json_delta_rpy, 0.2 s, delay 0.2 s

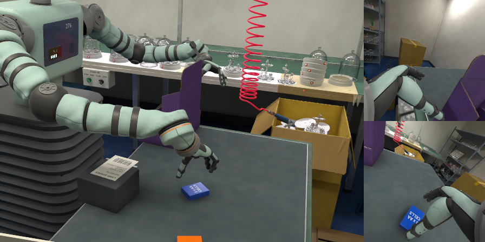R 615 -196 900, -19 18 -97, 69 72 0, 80, tips 12 -7 104, 18 85 106, 4 86 105. L 517 307 995, 1 -87 -49, -100 -1 0, 81, tips 13 10 103, 18 -88 105, 3 -89 106. Base. Camera 842 -1044 1416, -28 88 -39, 95 32 4

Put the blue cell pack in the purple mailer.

{"right": {"position": {"x": 1.7, "y": 0.3, "z": -20.2}, "rotation": {"roll": 0.0, "pitch": 0.0, "yaw": -0.2}, "grip": 0.99}, "left": {"position": {"x": 0.4, "y": 0.2, "z": -0.3}}}
